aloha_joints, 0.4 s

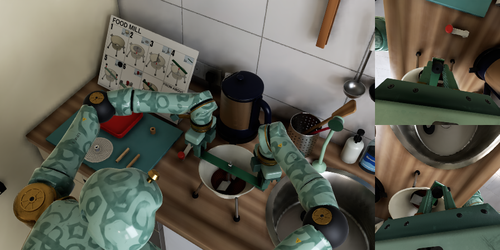R joints 114 25 -112 82 -100 95 -110, 538 -138 151, -1 0 -100, -72 -70 0, 25. L joints 106 19 -98 79 -113 105 116, 535 86 150, 0 0 -100, 100 1 0, 26. Torso joints 350. Base. Camera -131 -329 1186, 53 37 -76, 56 -83 -1
[1.847, 0.332, -1.717, 1.373, -1.978, 1.837, 2.029, 0.24, 1.995, 0.430, -1.950, 1.429, -1.739, 1.654, -1.928, 0.23, 0.350, 0.000, 0.000, 0.000]

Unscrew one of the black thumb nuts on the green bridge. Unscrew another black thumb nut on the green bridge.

[1.811, 0.335, -1.660, 1.371, -2.044, 1.889, 2.660, 0.00, 2.007, 0.431, -1.967, 1.435, -1.712, 1.627, -2.572, 0.00, 0.350, 0.000, 0.000, 0.000]
